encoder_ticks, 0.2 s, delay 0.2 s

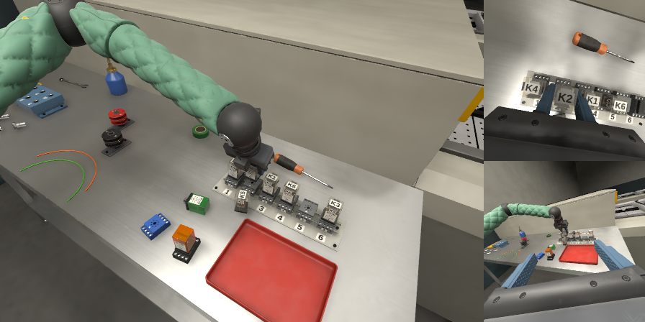R joints 28 31 5 137 -89 70 -8, 591 -185 266, 38 92 -9, 92 -39 -2, 110. L joints 121 52 -124 110 -100 80 101, 792 358 93, 29 29 -91, 71 -71 0, 34. Torso joints 533. Camera 630 -95 564, 20 70 -68, 97 -25 2
2372,2402,2102,3602,1035,2848,1953,110,3426,2640,638,3302,909,2954,3198,34,533

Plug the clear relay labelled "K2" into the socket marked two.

2371,2402,2102,3602,1035,2848,1953,110,3415,2644,638,3302,907,2945,3198,0,533
